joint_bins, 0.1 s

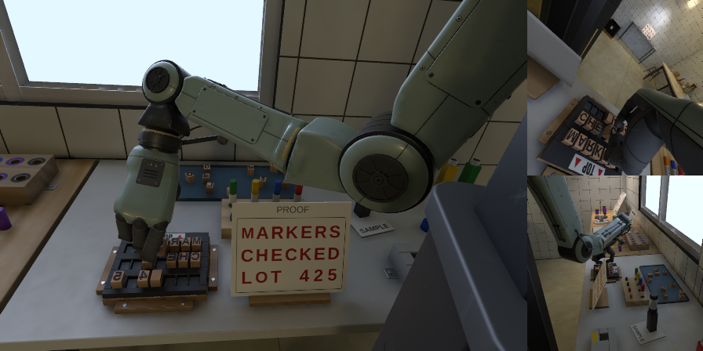R joints -72 11 87 35 -106 -116, 108 435 68, 2 18 -98, -97 -22 -6, 7, tips 22 38 128, 24 73 130, 8 54 75, -13 52 68. Torso joints 730. Base. Camera -239 199 470, 83 14 -54, 22 -97 8

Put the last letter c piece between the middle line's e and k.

128 128 128 128 129 127 0 128 128 128 128 128 128 128 128 128 128 128 128 128 128 128 128
